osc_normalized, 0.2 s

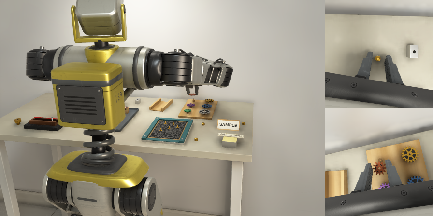R 667 -156 866, 52 1 -85, 2 -100 0, 29. L 631 205 840, 41 -9 -91, -21 -98 0, 27. Base. Camera -914 -451 1387, 90 26 -35, 26 -96 -3

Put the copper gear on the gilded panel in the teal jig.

[-0.260, 0.025, 0.046, 0.002, 0.001, -0.022, 0.58, 0.000, 0.000, 0.000, 0.000, 0.000, 0.000, 0.51, 0.000, 0.000, 0.000]
